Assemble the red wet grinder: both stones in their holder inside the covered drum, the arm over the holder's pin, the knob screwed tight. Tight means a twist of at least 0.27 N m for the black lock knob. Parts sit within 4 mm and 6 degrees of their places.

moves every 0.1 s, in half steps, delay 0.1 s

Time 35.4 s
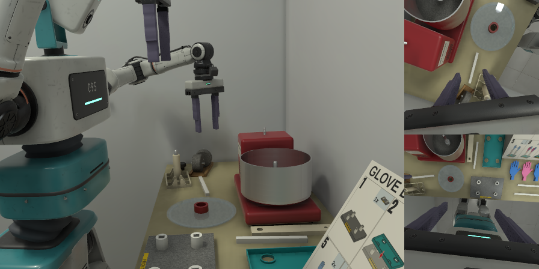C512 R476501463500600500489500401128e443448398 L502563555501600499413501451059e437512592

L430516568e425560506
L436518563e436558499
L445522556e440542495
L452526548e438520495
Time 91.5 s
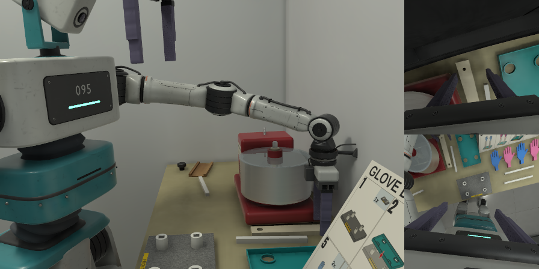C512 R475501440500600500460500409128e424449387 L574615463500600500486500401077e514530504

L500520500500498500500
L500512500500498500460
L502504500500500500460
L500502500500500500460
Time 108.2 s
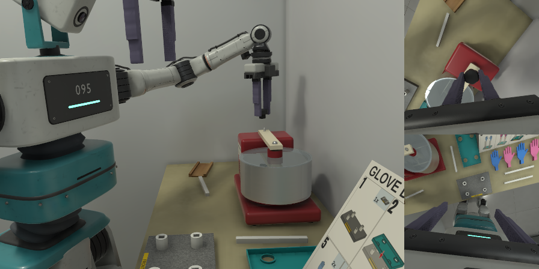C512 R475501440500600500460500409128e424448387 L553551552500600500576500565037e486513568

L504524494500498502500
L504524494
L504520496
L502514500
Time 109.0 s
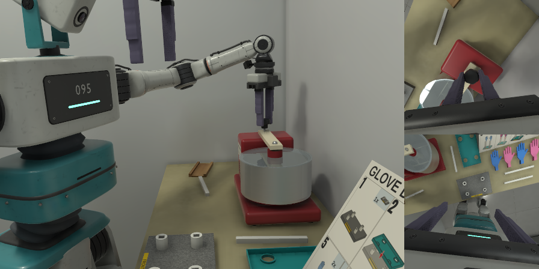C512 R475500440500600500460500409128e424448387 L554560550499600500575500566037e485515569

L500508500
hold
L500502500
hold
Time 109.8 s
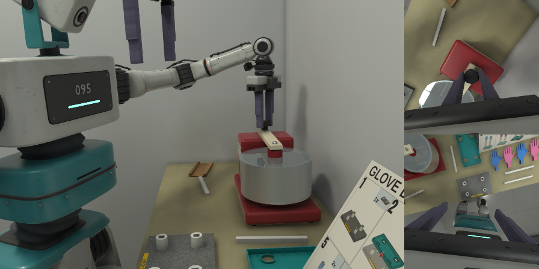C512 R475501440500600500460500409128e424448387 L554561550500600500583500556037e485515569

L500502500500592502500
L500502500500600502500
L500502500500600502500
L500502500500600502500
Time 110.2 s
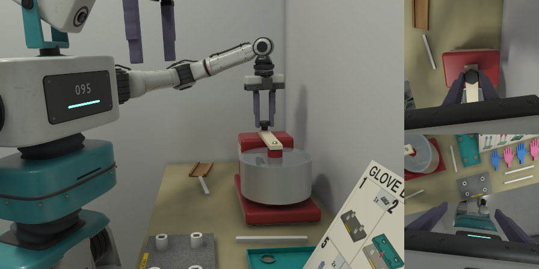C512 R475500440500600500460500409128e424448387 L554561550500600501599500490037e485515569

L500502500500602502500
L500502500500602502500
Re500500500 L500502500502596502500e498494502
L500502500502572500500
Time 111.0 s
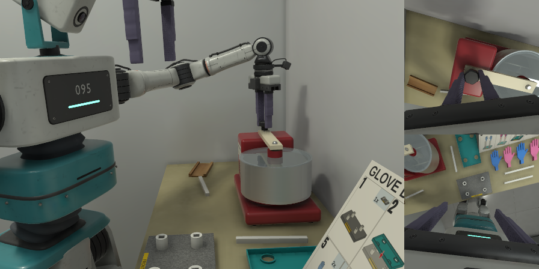C512 R475500440500600500460500409128e424448387 L554561550500600500531500405037e484515570

L500502500502538500500
L502502500502562500500
L502502500502588500500
L502502500502598500500
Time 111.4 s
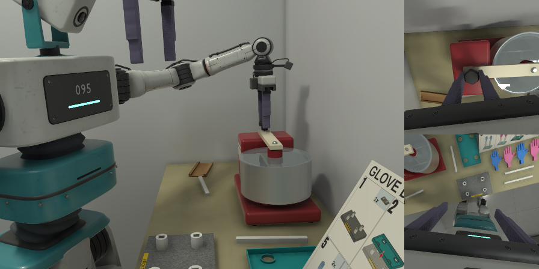C512 R475500440500600500460500409128e424448387 L554561550500600500499500400037e484515569

L502502500502600500500
L502502500502602500500
L502502500502596500500
L502502500502572500500
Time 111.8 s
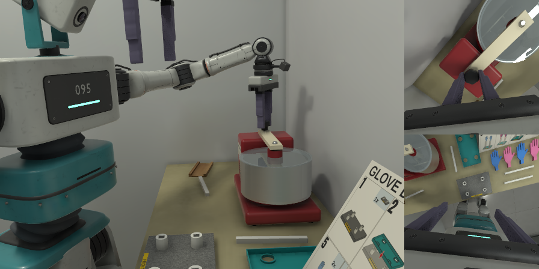C512 R475500440500600500460500409128e424448387 L554561550500600500424500436037e484515569

L502502500502548500500
L502502500502536500500
L502502500502532500500
L500502500502532500500
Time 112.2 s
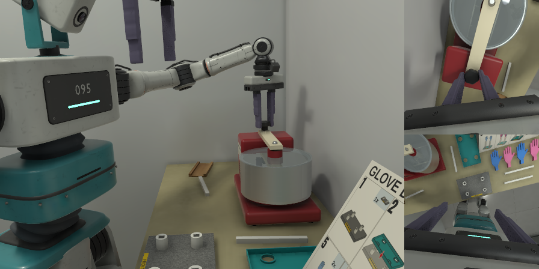C512 R475500440500600500460500409128e424448387 L554561550500600500406500465037e485516569

L500502500500538498500
L500502500500564500500e496494502
L502502498500588500500
L502502498500598498500
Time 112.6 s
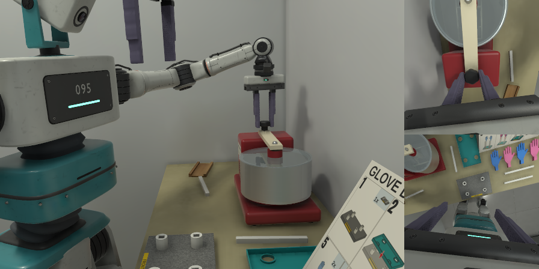C512 R475500440500600500460500408128e424448387 L554561550500600500400500500037e484515569

L500502500500600500500
L500502500500602500500
L500502500500602500500
L500502500500602500500
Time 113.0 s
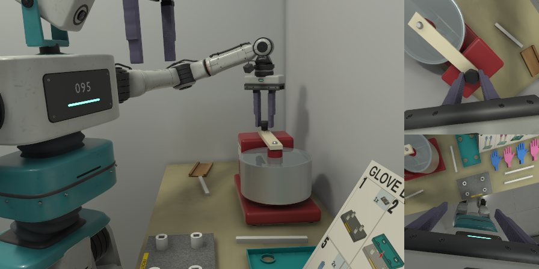C512 R475501440500600500460500409128e424448387 L554561550500600500435500576037e485515569

L500502500498598500500
L500502500500578500500
L500502500500556500516
L500502500500530500500
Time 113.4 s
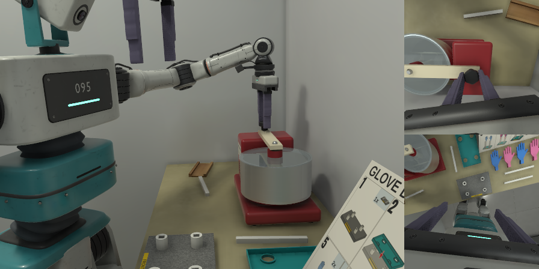C512 R475500440500600500460500409128e424448387 L554561550500600500491500600037e485515569

L500502500500510500500
hold
hold
hold
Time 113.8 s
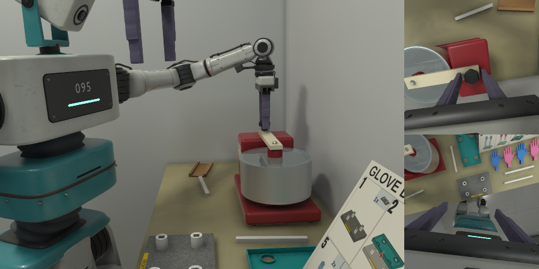C512 R475500440500600500460500409128e424448387 L554562550499600500505500600053e485516569

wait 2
L500500500500478500500
L500500500500452500500
L500500500500426500500
L500500498500406500500
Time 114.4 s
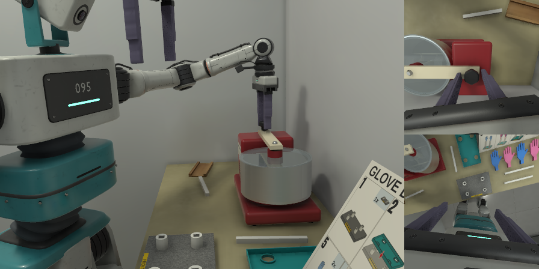C512 R475500440500600500460500409128e424448387 L554562550499600500471500596053e485516569

L500500498500398498500
L500500500500396498500
L500500502500394500500
L502500502500394500500
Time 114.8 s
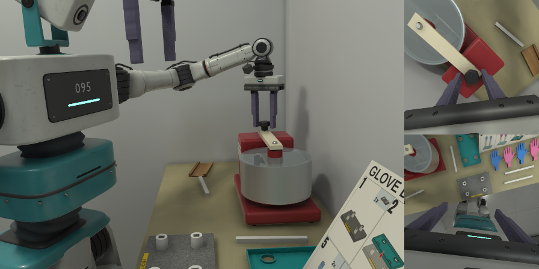C512 R475500440500600500460500409128e424448387 L554562550501600500416501555053e484516569

L500500500500396500500
L500500500500396500500
L500500500500396500500e498496502
L500500500500396500500
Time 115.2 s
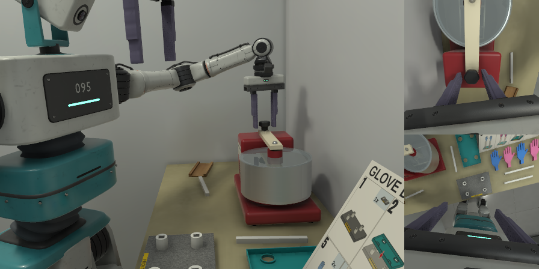C512 R475500440500600500460500408128e424447387 L554562550501600500405501467053e484516569

L500500500500396500500
L500500500500396500500
L500500500500396500500
L500500500500396500500
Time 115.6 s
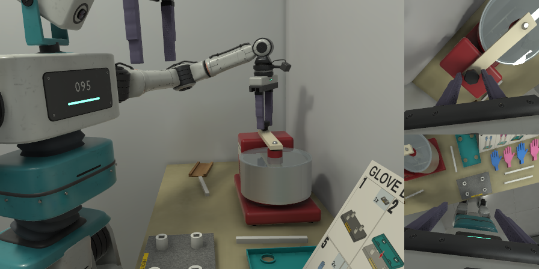C512 R475501440500600500460500409128e424447387 L554562550500600501458501409053e485516569

L500500500500396500500
L500500500500396498500
Re500502500 L500500500500396498500e498494502
L500500500498396500500
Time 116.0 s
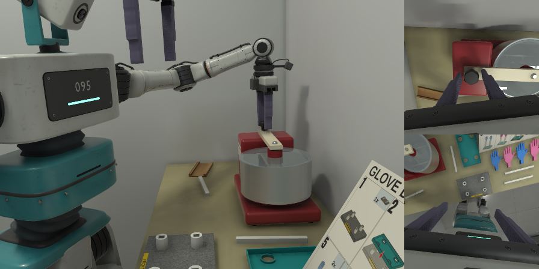C512 R475501440500600500460500409128e424447387 L554562550500600502536501407053e485516569

L500500500498396500500
L500502500500396500500
L500500500500394500500
L500500500500394500500
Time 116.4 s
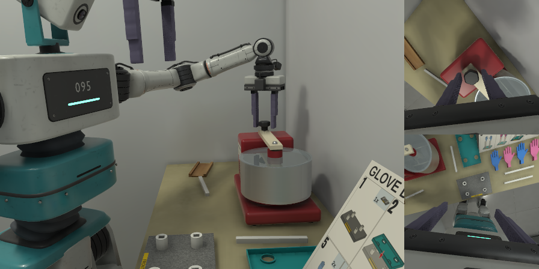C512 R475500440500600500460500409128e424447387 L554562550500600501592501462053e485516569

L500500500500396500500
L500500500500400498500
L498500500500418498500
L498500500500442500460
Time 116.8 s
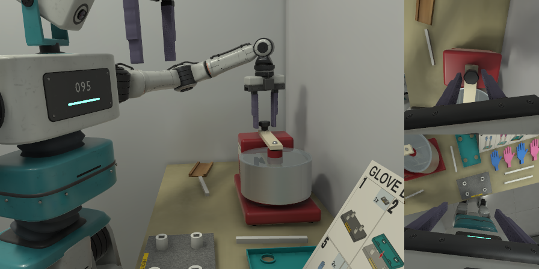C512 R475501440500600500460500409128e424447387 L554562550500600501594500533053e485517569

L500500500500468500460
L502500500500490500460
L500500500500500500460
L500500500500502500490
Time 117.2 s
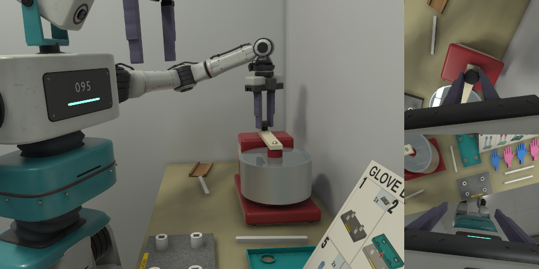C512 R475501440500600500460500409128e424447387 L554562550499600501588500547037e485517569

L500500500500502500490
L500500500500500500490
hold
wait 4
L500500500500522500500
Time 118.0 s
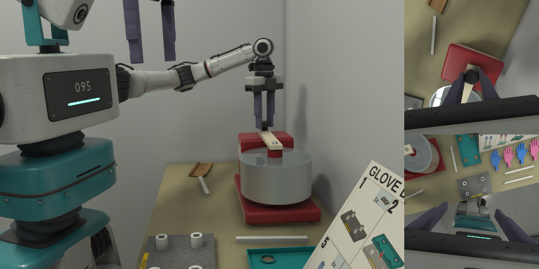C512 R475501440500600500460500409128e424447387 L554562550499600501589500546037e485517569

L500500500500548500500
Re500502500 L500500500500574500500e498492502
L500500500500594500500
L500500500500604502500
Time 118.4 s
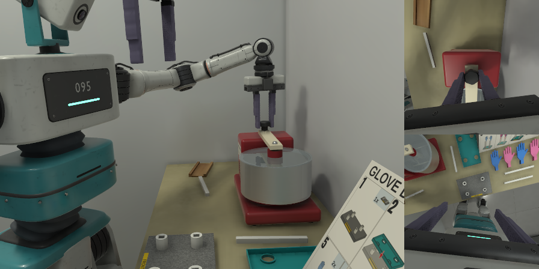C512 R475501440500600500460500409128e424447387 L554562550500600501600500504037e485516569

L500500500500604502500
L500500500500604502500
L500500500500604502500
L500500500500604502500
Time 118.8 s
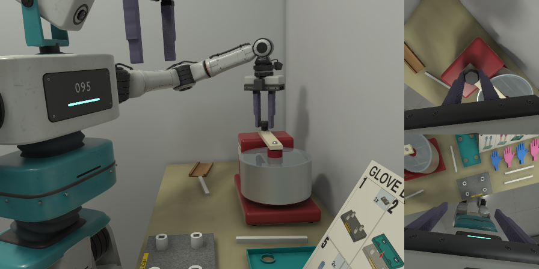C512 R475500440500600500460500409128e424447387 L554562550500600501565500424037e485516569

L500500500502606500500
L500500500502606500500
L500500500502604502500
L500500500502604500500
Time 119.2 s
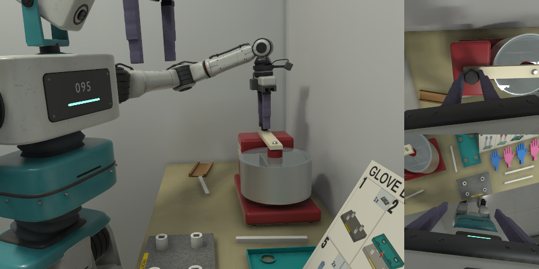C512 R475501440500600500460500409128e424447387 L554562550501600500490500401037e484517569

L500500500502600500500
Re500502500 L500500500502574500500e500494500
L500500500502548500500
L500500500502536500500
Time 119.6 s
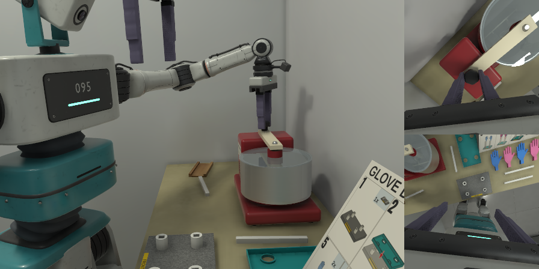C512 R475501440500600500460500409128e424448387 L554562550501600500440500420037e484516570

L500500500502534500500
L500500500502534500500
L500500500502540500500
L500500500502564500500
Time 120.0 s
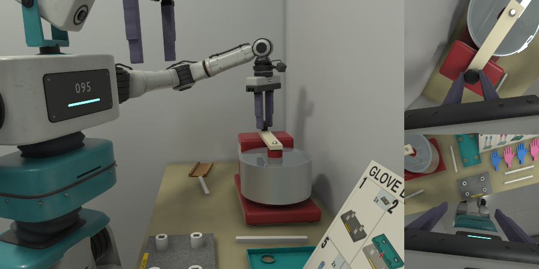C512 R475500440500600500460500409128e424448387 L554562550500600500420500440037e484516570

L500500500502590500500
L500500500502602500500
L500500500502604500500
L500500500502604498500
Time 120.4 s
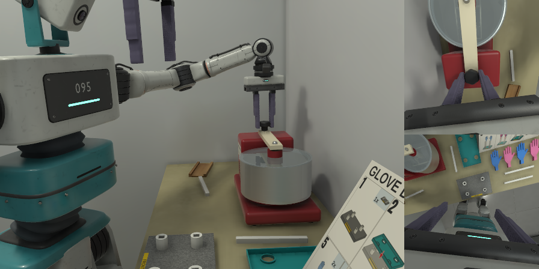C512 R475501440500600500460500409128e424448387 L554562550500600499400500504037e484516569

L500500500502604498500
L500500500502606498500
L500500500500606498500e500494502
L500500500500604500500
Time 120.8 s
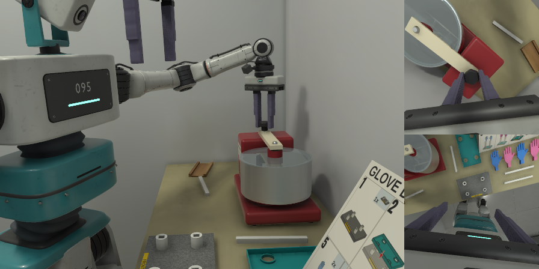C512 R476501440500600500460500408128e424448387 L554562550499600499434500575037e485516569

L500500500500600500500
L500500500500582498500
L500500500500558500516
L500500500500530500500
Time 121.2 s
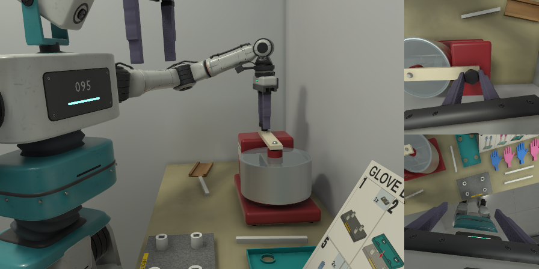C512 R476501440500600500460500409128e424447387 L554562550499600500500500600037e485516569

L500500500500510498500
hold
hold
hold
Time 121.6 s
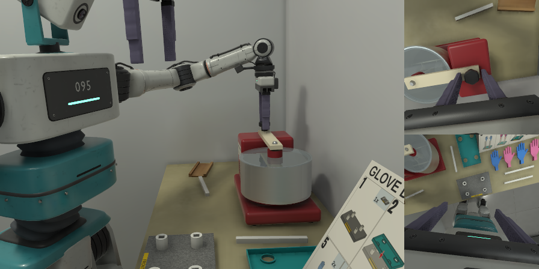C512 R475501440500600500460500409128e424447387 L554562550500600500505500600053e485516569

hold
hold
L500500500500478500500
L500500500500452500500
L500500500500426500500
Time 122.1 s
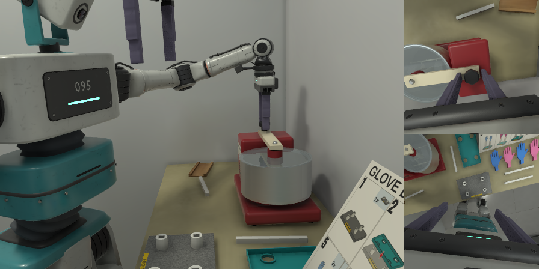C512 R475501440500600500460500409128e424447387 L554562550500600500492500600053e485516569

L500500500500406500500
L502498498500398500500
L502500498500396500500
Re500502500 L500500500500396500500e496494504
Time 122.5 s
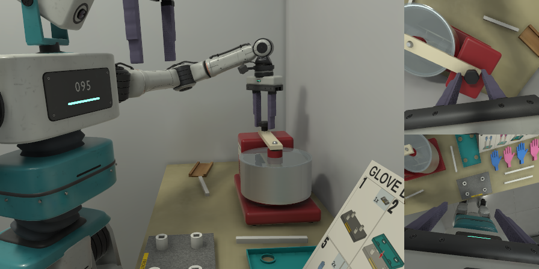C512 R475501440500600500460500409128e424447387 L554562550500600500436500577053e485516569

L500500500500396498500
L500498502500394498500
L500500502500394500500
L500500500500396500500
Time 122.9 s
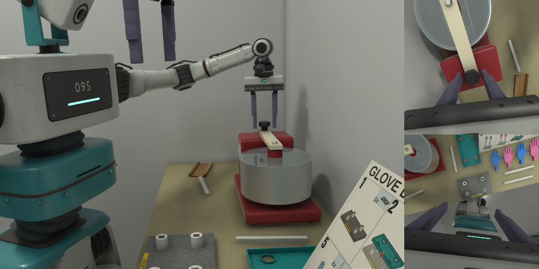C512 R475500440500600500460500409128e424447387 L554562550501600500400501507053e484516570

L500500500500396500500
L500500500500396500500
L500502500500396500500
L500502500498396500500
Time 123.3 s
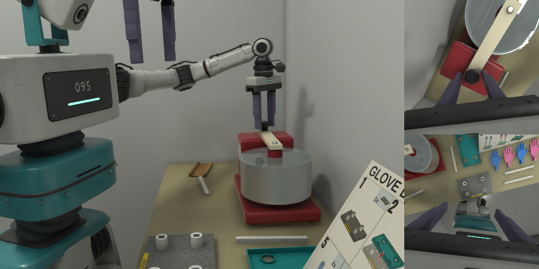C512 R475501440500600500460500409128e424447387 L554562550501600501433501426053e485516569

L500500500498396500500
Re500502500 L498498500500396500500e500494500
L498500500500396500500
L500500500500396500500
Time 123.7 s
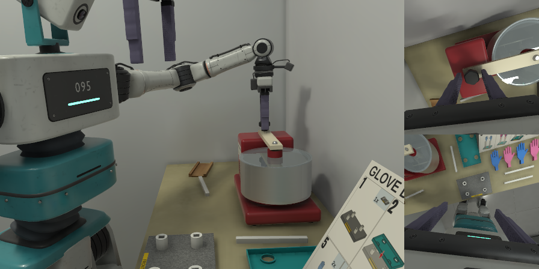C512 R475501440500600500460500409128e425448387 L554562550500600501507501400053e484516569

L500500500500396500500
L500500500500396500500
L500500500500396500500
L500500500500396498500
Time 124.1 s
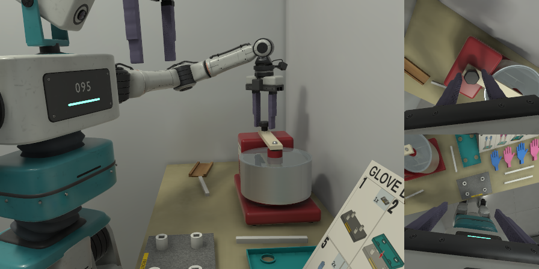C512 R475500440500600500460500409128e425447387 L554562550500600501570501428053e485516569

L500500500500396498500
L500500500500394500500
L500500498500398500500
Re500502500 L500500498500418500500e498494502
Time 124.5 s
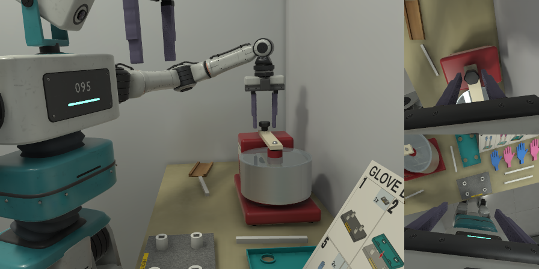C512 R475501440500600500460500409128e425447387 L554562550499600501599501511053e485517569

L500500500500442500460
L500498502498468500460
L500500500500492500460
hold
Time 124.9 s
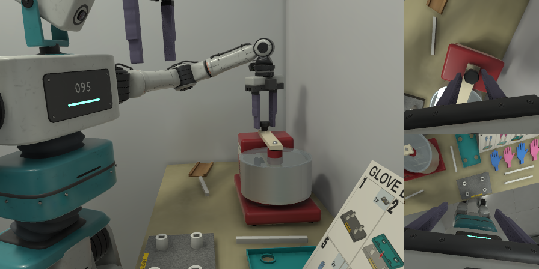C512 R475500440500600500460500409128e425448387 L554562550499600500589501546053e485516569

hold
hold
hold
hold
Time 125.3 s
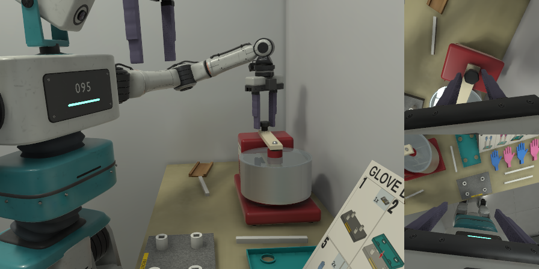C512 R475501440500600500460500409128e425448387 L554562550499600501589501546045e485516569

L500500500500500500462
hold
hold
L500500500500522500500
L500500500500548500500
